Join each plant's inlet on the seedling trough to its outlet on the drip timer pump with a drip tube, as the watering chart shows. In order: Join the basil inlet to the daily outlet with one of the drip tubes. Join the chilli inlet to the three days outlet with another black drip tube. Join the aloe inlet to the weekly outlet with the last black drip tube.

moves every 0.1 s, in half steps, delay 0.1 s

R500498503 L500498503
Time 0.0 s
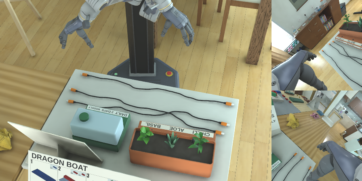C549 R426750531503600496401504511096t515488623i521606624m504606625r487607622l472604602e487730593 L528754540499600500413499550096t515512623i521394624m504394625r487393622l472396602e504762603

Lm500502500
Li498500500m500519499r500511501l500502501
Li496500500m500544485r500542494l502524507
Li495500500m502555462r502563467l506554496
Lm502541456r503551448l507561468
Li498500500m502517469l505539455
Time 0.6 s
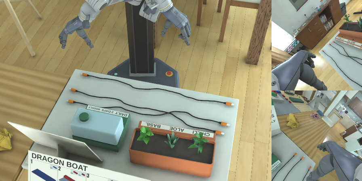C549 R425750531503600496401504511096t515488623i521606624m504606625r487607622l472604602e487730593 L528753540499600500413499550076t515512623i517395624m505448599r488450602l476438606e504762603

Ll501511465
Lm500501494l500500486
Lm500500496r500499495l501500495
Rm500498500 Ll501499496
Ri498500500m500481499r500489501l500498501 Lr500500498l501500498
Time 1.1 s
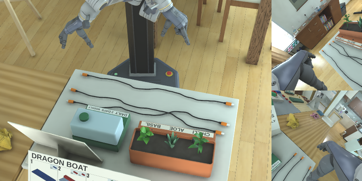C549 R425750531503600496401504511096t515488623i521606624m504606625r487607622l472604602e487730593 L528753540499600500413499550072t515512623i515395624m506456575r490460568l479462562e504762603

Ri496500500m500456485r500458494l502476507 Lr500500499l500499499
Ri495500500m502445462r502437467l506446496
Rm502459456r503449447l507439468
Ri498500500m502482469r502477457l505461455
Rl501489465
